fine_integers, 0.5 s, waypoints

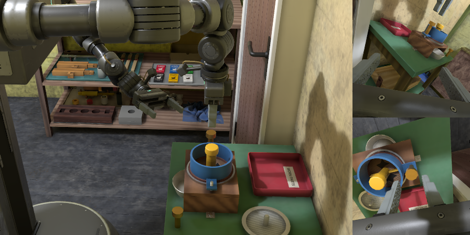R 581 -85 182, 0 0 -100, 1 100 0, 40. L 444 145 61, 67 -74 -9, -71 -67 22, 110. Camera 525 -1077 793, -3 85 -52, 100 4 0
58096,-8500,18243,-220,-31370,-21,3965,44369,14535,6106,18321,-5841,15122,11000

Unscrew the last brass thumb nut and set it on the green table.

58119,-8461,13433,-172,-31372,-23,3965,44375,14536,6100,18321,-5842,15125,11000
